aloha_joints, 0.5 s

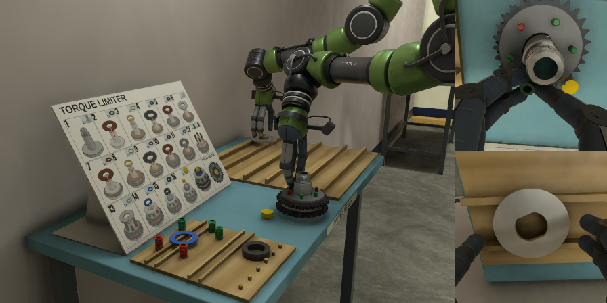R joints 1 22 55 -41 -78 -84, 583 -302 56, 0 0 -100, -3 100 0, 95, tips 0 -57 145, 12 56 147, -12 56 147. L joints -27 -17 104 -36 -106 -65, 313 169 79, 0 0 -100, -3 100 0, 3, tips 0 10 145, 12 -8 146, -12 -10 146. Torso joints 838. Base. Camera 14 1018 392, 46 -85 -28, -88 -47 0
[-0.480, -0.305, 1.819, -0.620, -1.842, -1.131, 0.02, 0.000, 0.010, 0.145, 0.012, -0.008, 0.146, -0.012, -0.010, 0.146, 0.022, 0.381, 0.959, -0.711, -1.360, -1.459, 0.76, 0.000, -0.057, 0.145, 0.012, 0.056, 0.147, -0.012, 0.056, 0.147, 0.838, 0.000, 0.000, 0.000]

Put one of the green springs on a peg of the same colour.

[-0.478, -0.305, 1.820, -0.620, -1.841, -1.132, 0.10, 0.000, 0.015, 0.145, 0.012, -0.013, 0.146, -0.012, -0.015, 0.147, 0.022, 0.381, 0.959, -0.712, -1.360, -1.459, 0.75, 0.000, -0.057, 0.145, 0.012, 0.055, 0.147, -0.012, 0.056, 0.147, 0.838, 0.000, 0.000, 0.000]
